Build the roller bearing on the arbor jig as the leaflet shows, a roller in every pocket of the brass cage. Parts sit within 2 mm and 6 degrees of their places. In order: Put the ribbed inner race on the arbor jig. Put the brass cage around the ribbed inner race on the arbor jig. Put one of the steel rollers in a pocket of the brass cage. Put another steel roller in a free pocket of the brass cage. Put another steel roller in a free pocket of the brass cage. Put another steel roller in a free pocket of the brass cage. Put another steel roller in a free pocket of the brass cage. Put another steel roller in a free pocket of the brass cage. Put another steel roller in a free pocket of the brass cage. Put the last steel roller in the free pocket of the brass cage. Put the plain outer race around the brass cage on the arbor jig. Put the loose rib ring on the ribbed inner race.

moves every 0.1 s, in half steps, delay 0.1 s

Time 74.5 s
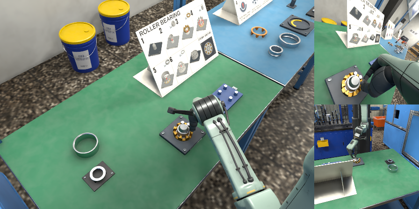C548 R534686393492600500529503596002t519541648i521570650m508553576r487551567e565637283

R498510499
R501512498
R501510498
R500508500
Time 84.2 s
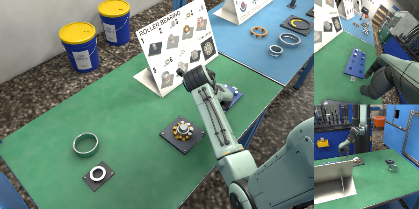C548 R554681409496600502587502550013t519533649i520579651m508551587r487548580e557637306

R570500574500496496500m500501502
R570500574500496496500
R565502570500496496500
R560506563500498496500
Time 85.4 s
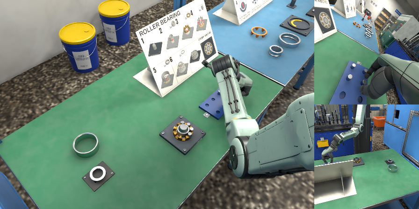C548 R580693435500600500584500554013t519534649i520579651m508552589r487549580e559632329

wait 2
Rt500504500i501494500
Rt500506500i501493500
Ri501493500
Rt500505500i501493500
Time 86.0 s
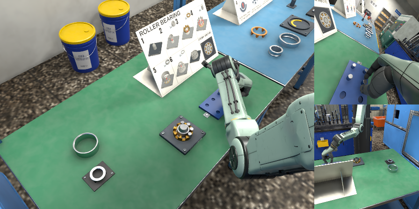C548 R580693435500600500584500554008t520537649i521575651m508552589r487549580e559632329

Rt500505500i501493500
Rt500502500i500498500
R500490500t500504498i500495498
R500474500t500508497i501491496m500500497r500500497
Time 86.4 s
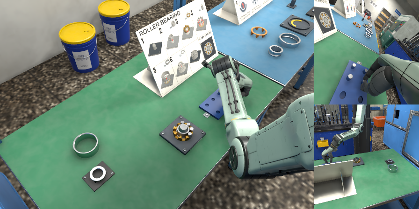C548 R580693435500600500584500554002t520540649i521571651m508552589r487549580e559632329

R495456497500496500500t501511497i502488496m500500496r500500496
R483440489498492499500t501511497
R463444476498488499500m500500496r500500497
R437466461500484500500m500500496r500500497
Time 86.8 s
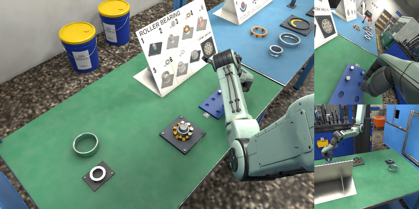C548 R578684434500600500583500556001t519541649i521569650m508553586r487549576e559633327

R421486448500482500500m500500496r500500497
R416496445500480500500m500500496r500501497
R415502447499480502500m500500496r500501497
R415504447497480501500
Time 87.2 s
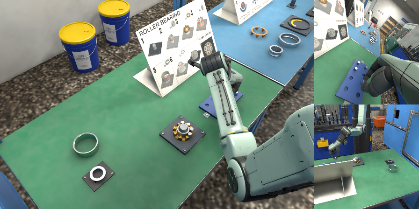C548 R562679424501600501574499567001t519541649i521570651m508553581r487549573e557636316

R414504444497480501500m500500497r500501497
R414502444499480502500
R416502445499480502500t502510497m500501498r500501498
R418502446499482502500
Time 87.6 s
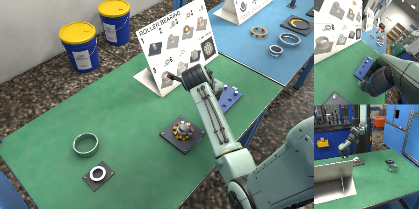C548 R543680412501600501563499577001t519541649i522570651m508553577r487550569e556637306

R422504451499482502500m500501499r500501499
R430506457499484502500
R443508466499490502500
R461512475
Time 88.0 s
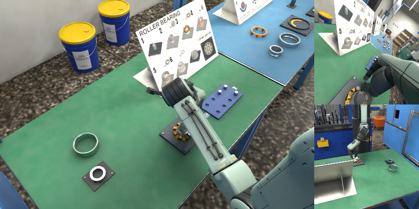C548 R525680400501600501552499585002t520541649i522570651m508554576r487551568e557638299

R478512486
R491506495
hold
hold
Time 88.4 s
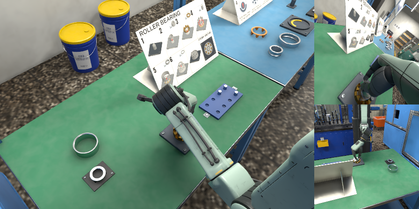C548 R520682398500600501551499586002t520541649i522570651m508554576r487551568e557638299

hold
hold
hold
R496506503492500494500
R495512506488500489500
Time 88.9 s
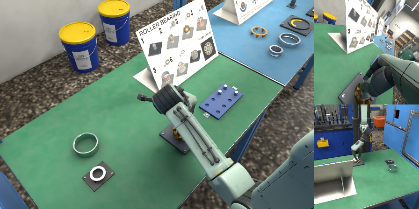C548 R520682397501600500551500586002t520541649i522570651m508554576r487551568e557638299

R495514504491500491500
R499514502
R504512497
R505508494
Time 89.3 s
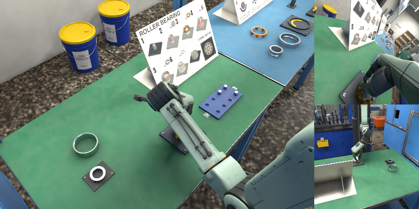C548 R520686398506600494551502586002t520541649i522570651m508554576r487551568e554637304

R502508496
R500510500
R500512500
R500510500
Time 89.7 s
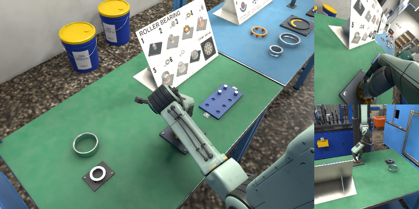C548 R520688398506600494551502586002t520541649i522570651m508554576r487551568e555638303

R501508498
hold
hold
hold
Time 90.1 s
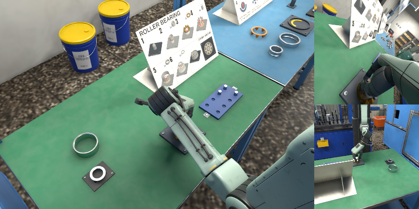C548 R520689398506600494551502586002t520541649i522570651m508554576r487551568e555638303

R500500500t501505499i501495499
R500502500t501500500i500499500
Rt500499500i500501500
hold
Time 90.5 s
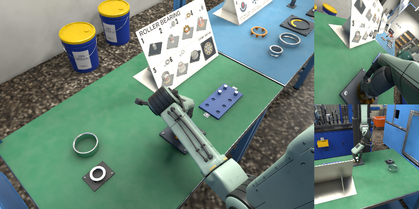C548 R520689398506600494551502586003t520540649i521571651m508554576r487551568e555638303

Rt500499500
R500496500i500501500
R500480500t500495499i499505499m500500501r500500501
R504464505t500493500i499509499m500501504r500498505
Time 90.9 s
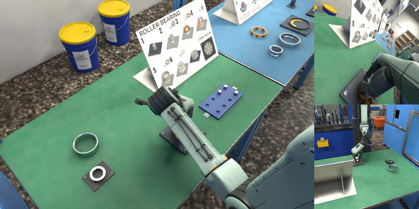C548 R520688398506600494551502586005t520539649i522572651m508554576r487551568e555638303

R521462520500496500500t500495500i499507500m500499508r500499506
R539468538502494501500m500496507r500499506
R557482554501492503500m500498507r500499506
R570494565501492503500m499500506r500499505
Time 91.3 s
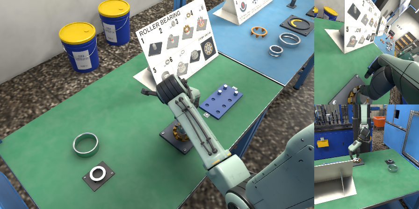C548 R526681404505600495548502588014t520533649i520580651m508552584r487550574e555637304

R574500570504490502500t500501500r500499504
R573502572504490502500i500499499
R574502570504490502500m500500501
R576500571505490503500m500500501r500500501
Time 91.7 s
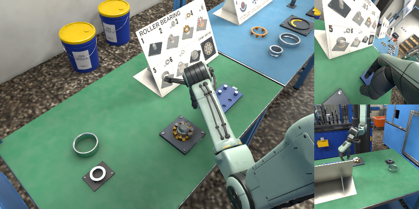C548 R545681421503600496540502591013t520534649i521579650m508552589r487549579e556637312

R574502570505492503500
R572502569504492502500
R569502567504490500500
R563504562504492500500
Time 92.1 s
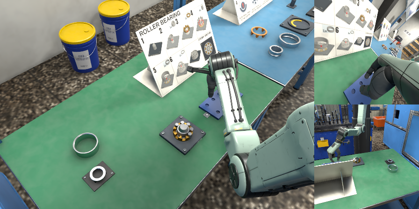C548 R561681437501600498533501594013t520534649i521579650m508552589r487549580e559634322

R549520548504494502500
R536536534504494502500
R520544517
R506540505
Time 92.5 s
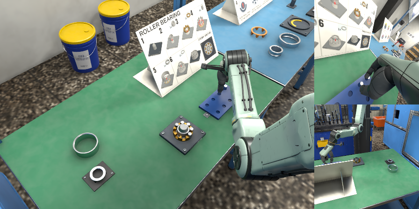C548 R569688445500600499529501596013t520534649i521579650m508552589r487549580e562632329

R500534500
R498524499
R498512499
hold
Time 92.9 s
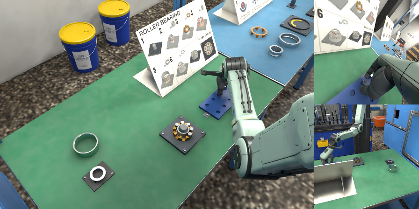C548 R570693445500600500530500596013t520534649i521579650m508552589r487549580e562632329

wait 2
Rt500503500i500498500
Rt499505500i500497500
Ri500497500
Rt500504500i500496500
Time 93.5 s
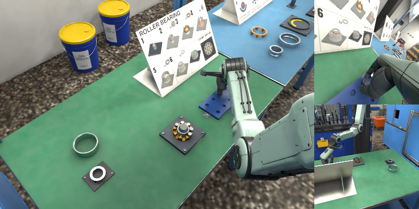C548 R569693445500600500530500595010t520536649i521577650m508552589r487549580e562632328

Rt500504500
Rt500504500i500496500
Rt500504500i500496500
Rt500502500
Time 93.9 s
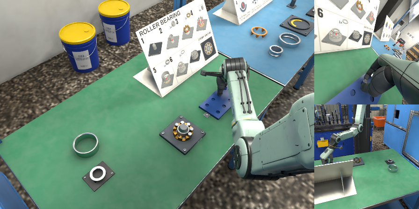C548 R569693445500600500530500595003t519541649i521574650m508552589r487549580e562632328

R500490500t500503499i500498499
R500472500t501507498i501495498m500500497r500500497
R494452495500496500500t501510497i501491497m500500496r500500496
R484438483500490500500
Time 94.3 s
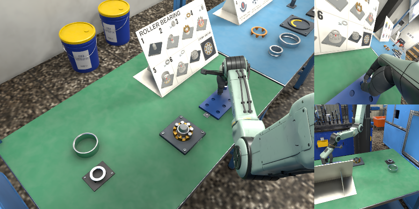C548 R569689445500600500529500596001t520542649i521572650m508553588r487549578e562633328

R467446465500486500500t501510497m500500496r500500497
R444468442498480499500m500500496r500500497
R431488428498478499500r500500497
R426498426499476502500m500500496r500500497
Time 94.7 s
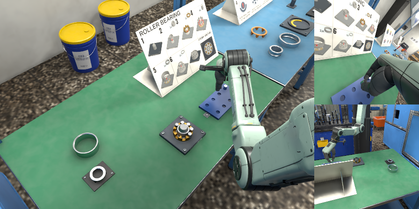C548 R562680437500600501519499598000t520543648i521572650m508553584r487549575e560635321

R426502426499476502500r500501497
R427504424497476501500m500500496r500501497
R427504424497476501500
R427502424499478502500m500500497r500501497
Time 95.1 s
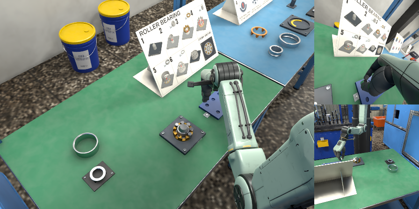C548 R544679418501600500499500600000t520543648i521572650m508553579r487550570e559638302

R427502424499478502500
R427502424497476501500t501509497m500501498r500501498
R433504429497478501500
R440506437499482502500
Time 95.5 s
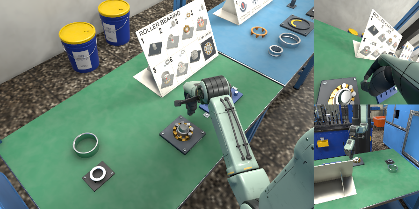C548 R530679404501600501484500599000t520543648i521572650m508553577r487551568e561638293

R451508450499488502500
R467512465499494502500
R479512480
R491508491
